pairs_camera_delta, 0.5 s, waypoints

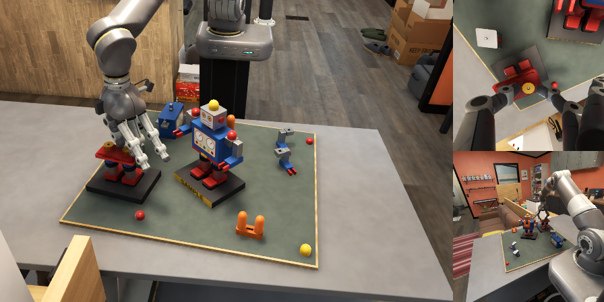R -262 -16 973, -5 80 60, 74 44 -52, 32, tips 0 -29 176, 30 122 159, 0 27 178, -30 125 157. Base. Camera 752, 5 -80 -60

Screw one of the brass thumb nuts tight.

position x=+0 y=+3 z=+2 rotation rx=+2.2 ry=-35.6 rz=-27.1 grip=-1 thumb thumb_x=+0 thumb_y=+0 thumb_z=+0 index index_x=+0 index_y=+3 index_z=-3 middle middle_x=+0 middle_y=+0 middle_z=+0 ring ring_x=+0 ring_y=-1 ring_z=+1 | base forward=+0 left=+0 turn_left=+0.0
